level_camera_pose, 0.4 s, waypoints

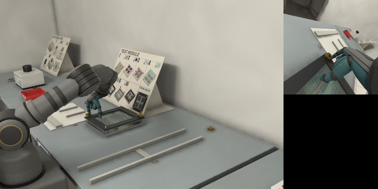R -251 515 1381, 0 100 0, -74 -1 67, 41, tips 13 5 104, 11 80 105, 6 36 62. Base. Camera 565, -2 30 95, 100 8 0
R437629595500600500426499567041t500500500i500500500m500500500 B500500500

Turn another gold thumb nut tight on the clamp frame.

R437629589500600500426499567036i502490500m499500499
